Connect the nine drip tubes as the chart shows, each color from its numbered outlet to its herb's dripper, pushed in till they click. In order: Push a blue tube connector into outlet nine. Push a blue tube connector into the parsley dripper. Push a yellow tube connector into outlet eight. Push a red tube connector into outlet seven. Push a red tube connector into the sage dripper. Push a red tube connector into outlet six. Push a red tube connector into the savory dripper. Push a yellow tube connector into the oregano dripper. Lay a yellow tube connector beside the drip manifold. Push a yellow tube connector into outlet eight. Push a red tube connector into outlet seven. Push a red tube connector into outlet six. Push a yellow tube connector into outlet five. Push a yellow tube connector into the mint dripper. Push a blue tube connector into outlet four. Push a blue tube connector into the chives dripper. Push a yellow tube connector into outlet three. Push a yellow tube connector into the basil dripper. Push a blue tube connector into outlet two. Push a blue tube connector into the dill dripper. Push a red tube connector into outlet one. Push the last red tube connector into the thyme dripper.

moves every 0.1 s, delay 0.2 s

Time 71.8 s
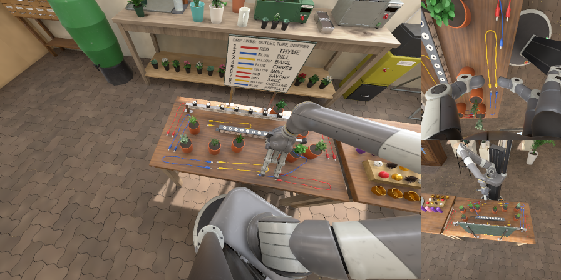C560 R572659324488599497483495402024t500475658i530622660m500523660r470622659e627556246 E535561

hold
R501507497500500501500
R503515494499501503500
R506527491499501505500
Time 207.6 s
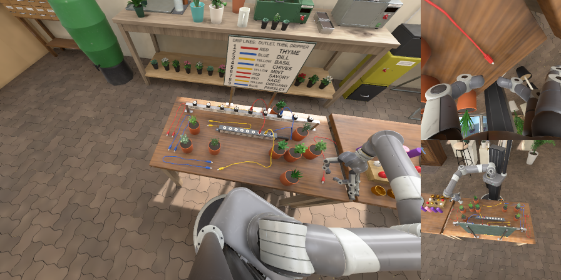C560 R669695303473591470541483410024t500475658i530622660m500522660r470623658e647618235 E535561

hold
R501507500499496499500
R501514501499492499500
R501521502498487499500
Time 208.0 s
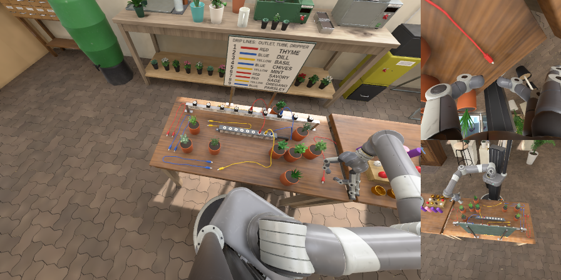C560 R669696303474591468543482412024t500475658i530622660m500522660r470623658e647618236 E535561

R503526501497484498500e498522510
R503527501498487498500e498524508
R502524500499491498500e498522505
R501516499
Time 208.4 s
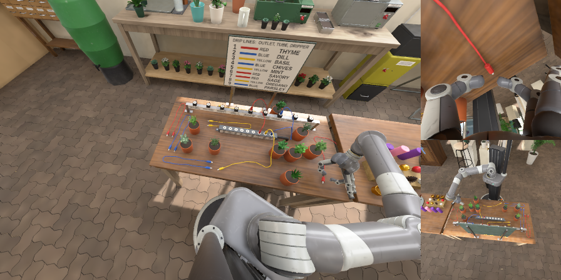C560 R670705303481590462558479421024t500475658i530622660m500522660r470623658e646624239 E535561

R499509500
R500504500500499500500
hold
hold
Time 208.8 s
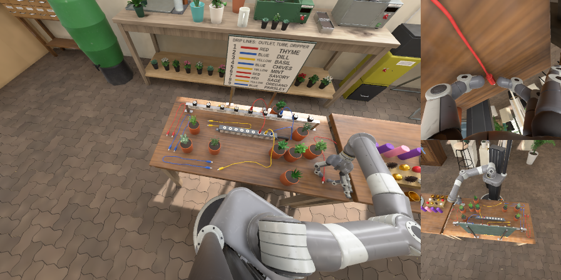C560 R671711303484590460563478425024t500475657i530622660m500522660r470623658e646630241 E535561

hold
Rt500505501i500503497m500495500r500501499
hold
Rm500495500
Rt500504500m500495500r500502498
